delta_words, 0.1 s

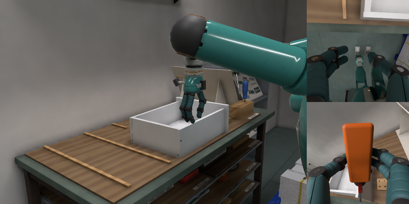R 404 145 1406, -92 23 30, 38 58 72, 35, tips 0 -24 145, 12 28 146, -12 28 146. L 137 284 939, 2 100 4, 67 -4 74, 40, tips 0 29 145, 12 -27 146, -12 -28 146. Base. Camera 480, -1 24 97, 100 3 0

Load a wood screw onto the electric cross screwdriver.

R right 13 down 4 away 1 tipnear 7 ccw 1 tipright 3 close 15t500532485i500472490m500472490 L right 0 open 1t500500500i500500500m500500500
